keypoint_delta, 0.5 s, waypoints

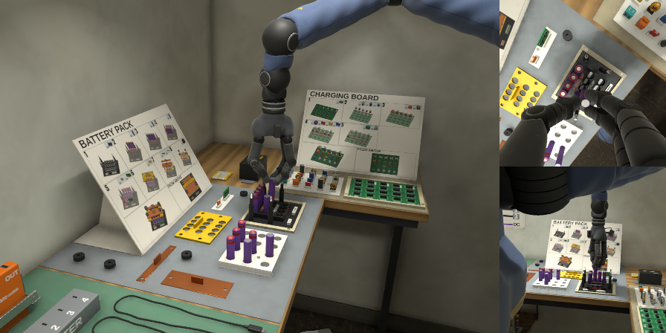R 63 399 986, 0 100 0, 98 0 20, 4, tips 0 -14 177, 15 12 178, -15 13 178. Base. Camera 1320, 0 35 94, 100 -1 0

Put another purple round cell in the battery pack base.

R501508499504499502495499500t500507497i500494497m500494498
